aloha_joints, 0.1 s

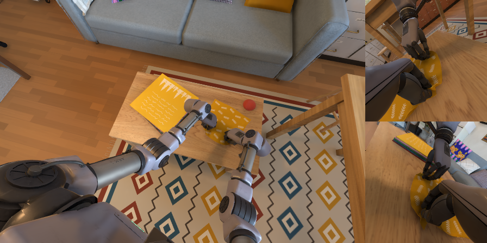R joints 28 -10 52 29 -67 -74, 537 -71 434, -2 3 -100, 34 94 2, 2, tips 15 42 122, 21 57 124, 5 59 124, -12 57 122, -31 60 110. L joints 27 -10 52 29 -68 -74, 537 71 435, -2 -3 -100, -34 94 -2, 1, tips 14 -37 124, 21 -52 126, 5 -53 125, -11 -54 123, -30 -57 111. Torso joints 212. Base. Camera 207 31 1299, 30 20 -93, 56 -83 0
[0.479, -0.168, 0.912, 0.504, -1.183, -1.294, 0.01, 0.014, -0.037, 0.124, 0.021, -0.052, 0.126, 0.005, -0.053, 0.125, -0.011, -0.054, 0.123, -0.030, -0.057, 0.111, 0.480, -0.167, 0.905, 0.509, -1.176, -1.299, 0.02, 0.015, 0.042, 0.122, 0.021, 0.057, 0.124, 0.005, 0.059, 0.124, -0.012, 0.057, 0.122, -0.031, 0.060, 0.110, 0.212, 0.000, 0.000, 0.000]

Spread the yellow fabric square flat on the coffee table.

[0.465, -0.160, 0.929, 0.512, -1.192, -1.296, 0.52, 0.015, -0.012, 0.124, 0.024, -0.081, 0.126, 0.005, -0.079, 0.125, -0.014, -0.080, 0.122, -0.034, -0.078, 0.110, 0.465, -0.157, 0.924, 0.514, -1.187, -1.300, 0.53, 0.015, 0.011, 0.125, 0.023, 0.082, 0.125, 0.005, 0.079, 0.125, -0.013, 0.077, 0.122, -0.034, 0.076, 0.111, 0.212, 0.000, 0.000, 0.000]
